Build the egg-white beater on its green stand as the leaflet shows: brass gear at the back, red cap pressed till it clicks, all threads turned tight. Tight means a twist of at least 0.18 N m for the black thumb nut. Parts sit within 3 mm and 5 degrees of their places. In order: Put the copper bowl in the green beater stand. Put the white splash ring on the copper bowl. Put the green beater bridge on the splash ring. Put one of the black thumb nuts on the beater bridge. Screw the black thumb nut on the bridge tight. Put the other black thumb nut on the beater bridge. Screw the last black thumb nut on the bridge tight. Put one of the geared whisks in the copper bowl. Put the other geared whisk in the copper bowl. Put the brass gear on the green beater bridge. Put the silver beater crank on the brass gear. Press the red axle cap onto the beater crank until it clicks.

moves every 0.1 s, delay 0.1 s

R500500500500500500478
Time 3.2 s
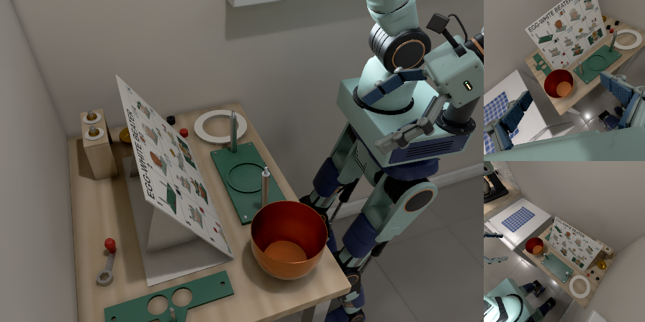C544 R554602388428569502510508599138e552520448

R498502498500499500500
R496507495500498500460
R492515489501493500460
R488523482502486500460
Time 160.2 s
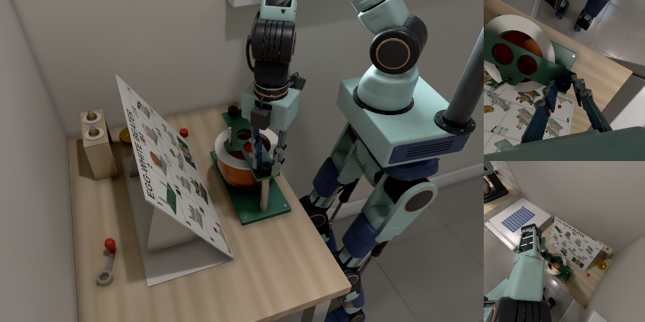C544 R510643407500600499595500468032e529538485

R500501500500448500500e480525513
R500500500500449500500
R500500500500447500500e483525510
R500500500500447501500
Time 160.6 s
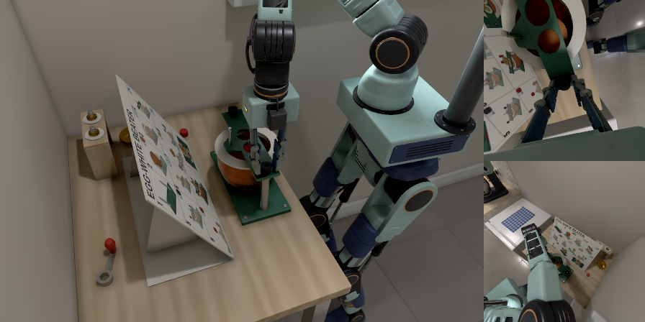C544 R511643406500600499589500545032e521548491

R500500500500448500500e485525507
R500500500501448500500
R500500499501459500500
R500501500500481500500e495510501
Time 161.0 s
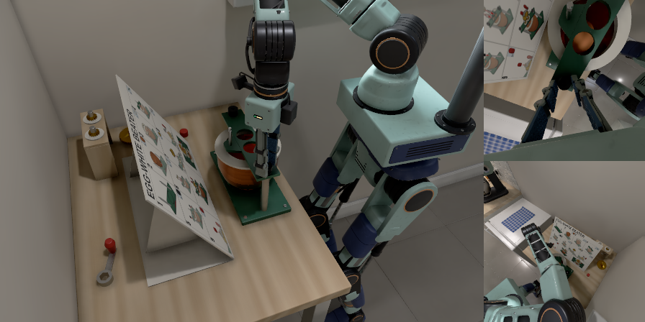C544 R510643407500600499533500594032e515557493

R500500500500495500500
hold
R500500500500501500468
hold
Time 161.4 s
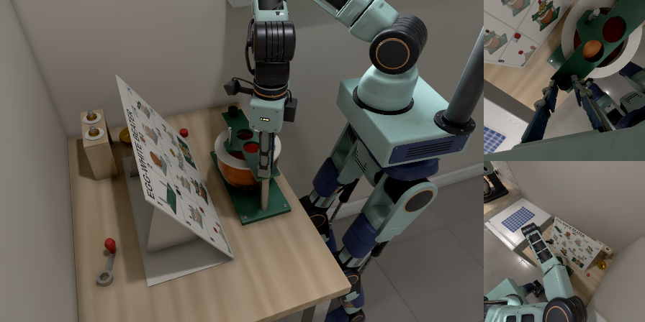C544 R510643406500600499524500597032e515558493

hold
hold
hold
hold
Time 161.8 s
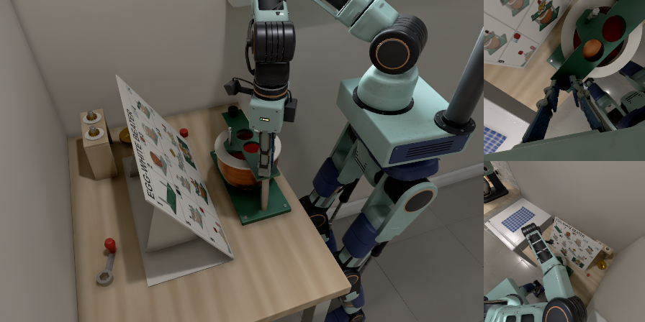C544 R510643406500600499524501597025e515558493

R500500500500510500500
R500500500500529500500e507487497
R501500500500543500500
R500500500500547500500e512479494
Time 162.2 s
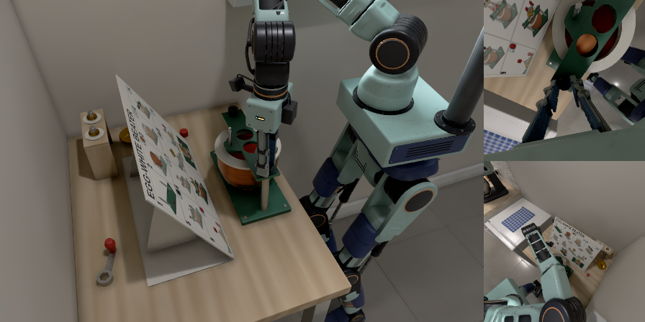C544 R511643406500600499557500582026e518553492

R500500500500548500500
R500500500500547500500e513479492
R500499500500547500500
R500499500500547500500
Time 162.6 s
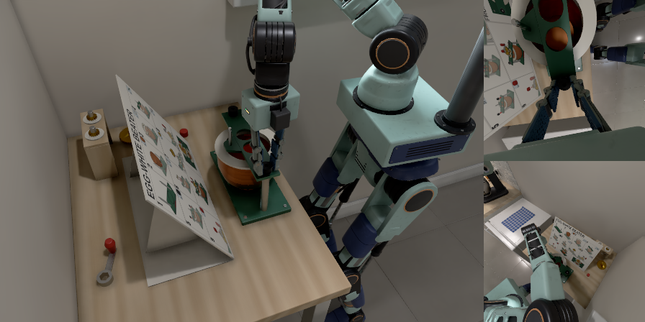C544 R510644406500600499596501527026e524544489

R500499501500548500500e516479489
R500499500500547499500
R500499500500546499500
R501500500500547500500e519480486
